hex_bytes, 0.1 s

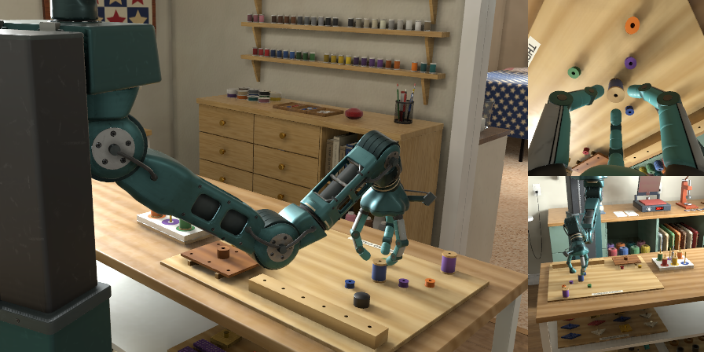R 253 494 1172, 0 100 0, -48 0 -88, 42, tips 0 -29 153, 25 14 152, -25 15 153. Base. Camera 1404, 1 27 96, 100 -2 0

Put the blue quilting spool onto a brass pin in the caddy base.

8087FE84C800800800B8B800800800800800800800800800800800800
